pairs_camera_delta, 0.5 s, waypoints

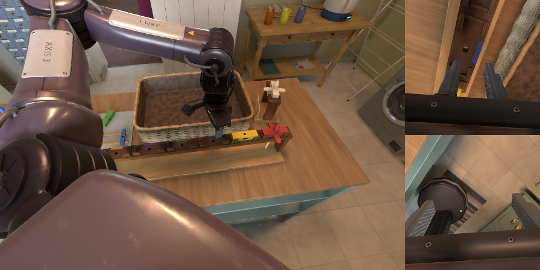R 554 162 333, 0 58 81, 80 48 -35, 110. L 46 -18 606, 6 57 82, -35 -76 55, 32. Base. Head 36 54. Camera 1542, 0 -58 -81

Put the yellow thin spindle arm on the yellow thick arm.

R: position x=+0 y=+0 z=+0 | L: position x=-170 y=+0 z=+0 rotation rx=+2.2 ry=-8.9 rz=-18.9 | base forward=+0 left=+0 turn_left=+0.0
